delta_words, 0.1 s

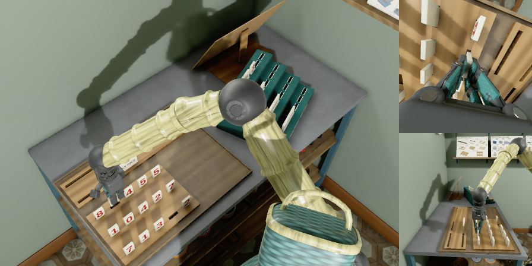R -293 1267 692, 0 100 1, -68 0 73, 8. Base. Camera 1337, 0 80 60, 100 0 0

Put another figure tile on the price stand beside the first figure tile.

R right 12 up 33 away 14 ccw 1 close 8 B500500500
